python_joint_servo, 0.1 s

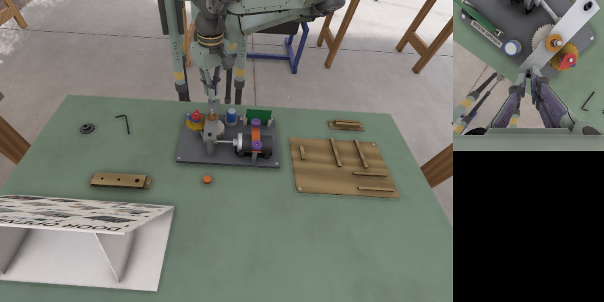R joints -75 112 56 141 51 93 -104, 471 -26 971, 2 1 -100, 50 -87 0, 9. Torso joints 608. Base. Camera 1026 -79 1411, -59 12 -80, 14 99 4
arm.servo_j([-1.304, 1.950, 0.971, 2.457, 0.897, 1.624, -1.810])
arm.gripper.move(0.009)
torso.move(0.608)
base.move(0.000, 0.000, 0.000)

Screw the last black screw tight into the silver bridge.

arm.servo_j([-1.297, 1.947, 0.987, 2.441, 0.890, 1.630, -1.799])
arm.gripper.move(0.000)
